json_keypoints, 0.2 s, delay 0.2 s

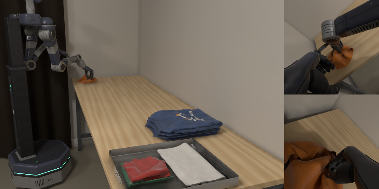R 538 55 35, 1 0 -100, 99 -15 1, 0, tips 14 37 126, 21 53 126, 3 51 127, -13 47 121, -28 49 109. L 335 166 193, 7 -3 -100, -92 38 -7, 40, tips 15 -19 124, 21 -75 126, 4 -74 125, -13 -75 121, -27 -76 110. Base. Camera -544 -2214 577, 59 76 -27, 80 -60 2
{"right": {"points": [537.7, 55.5, 154.5, 528.4, 57.0, 34.5, 548.4, 53.9, 34.6], "thumb": [14.0, 36.7, 125.9], "index": [20.9, 53.3, 126.2], "middle": [3.3, 50.5, 127.3], "ring": [-13.0, 47.3, 121.5], "little": [-27.9, 49.1, 109.4]}, "left": {"points": [327.6, 169.3, 312.8, 307.8, 177.7, 191.0, 363.2, 154.7, 195.2], "thumb": [14.6, -19.4, 124.1], "index": [20.8, -74.7, 125.7], "middle": [3.9, -74.4, 125.0], "ring": [-12.7, -75.0, 121.4], "little": [-26.9, -76.3, 109.6]}, "base": [0.0, 0.0, 0.000]}

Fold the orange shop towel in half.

{"right": {"points": [534.3, 52.5, 164.9, 526.1, 54.0, 44.8, 545.8, 50.9, 45.0], "thumb": [16.3, 54.9, 120.0], "index": [20.6, 45.3, 123.6], "middle": [4.2, 44.6, 124.3], "ring": [-12.9, 47.4, 121.7], "little": [-27.8, 49.8, 109.4]}, "left": {"points": [327.6, 169.3, 312.8, 307.9, 177.7, 191.0, 363.1, 154.8, 195.2], "thumb": [14.8, -19.4, 125.0], "index": [20.7, -74.8, 125.7], "middle": [4.0, -74.3, 125.8], "ring": [-12.7, -75.1, 121.3], "little": [-27.0, -76.5, 109.6]}, "base": [0.0, -0.1, 0.000]}
